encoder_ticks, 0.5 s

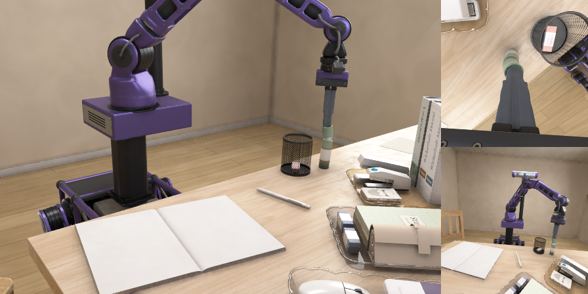R joints -34 42 5 81 -7 58 -89, 485 343 885, 3 -4 -100, -76 -66 0, 0. Torso joints 55. Camera 1202 -590 1193, -74 59 -32, 61 79 2
1662,2521,2110,2966,1966,2713,1034,0,55

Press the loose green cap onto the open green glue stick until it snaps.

1725,2548,2156,2980,2011,2686,978,0,53
